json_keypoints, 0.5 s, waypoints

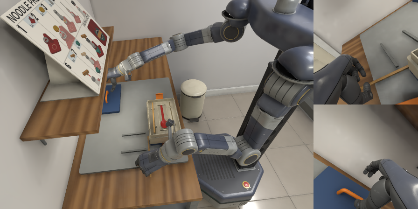R 740 -189 898, 42 -1 -91, 91 -1 42, 66, tips 15 6 124, 24 87 125, 6 87 125, -10 40 66, -21 39 60. L 534 252 834, 8 -11 -99, -100 -6 -7, 6, tips 17 -32 106, 18 -62 108, 7 -44 70, -10 -42 62, -22 -41 56. Base. Camera 502 597 1534, -3 -70 -72, -99 10 -5
{"right": {"points": [690.1, -188.1, 1007.1, 701.4, -188.4, 880.1, 779.4, -189.2, 916.1], "thumb": [15.0, 6.2, 124.3], "index": [23.6, 87.3, 125.5], "middle": [6.2, 87.2, 125.4], "ring": [-10.0, 40.4, 66.4], "little": [-21.4, 38.9, 59.9]}, "left": {"points": [525.0, 265.7, 952.7, 521.2, 251.7, 832.9, 547.4, 253.2, 834.8], "thumb": [17.3, -31.5, 106.5], "index": [17.8, -62.1, 108.1], "middle": [6.6, -43.7, 69.8], "ring": [-10.1, -41.8, 62.1], "little": [-21.6, -40.8, 56.3]}, "base": [0.0, 0.0, 0.000]}

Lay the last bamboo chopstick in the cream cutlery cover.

{"right": {"points": [690.1, -188.7, 1007.1, 710.3, -189.0, 884.3, 770.5, -189.5, 912.1], "thumb": [15.0, 16.4, 124.3], "index": [23.6, 76.0, 125.5], "middle": [6.2, 76.8, 125.4], "ring": [-10.0, 40.5, 66.8], "little": [-20.7, 38.8, 59.4]}, "left": {"points": [523.7, 196.7, 953.2, 518.2, 196.9, 832.6, 544.8, 196.1, 834.3], "thumb": [17.4, -31.4, 107.2], "index": [17.7, -62.3, 108.1], "middle": [5.7, -43.5, 74.3], "ring": [-10.1, -40.7, 65.0], "little": [-21.8, -39.7, 58.1]}, "base": [-0.4, -0.3, 0.000]}
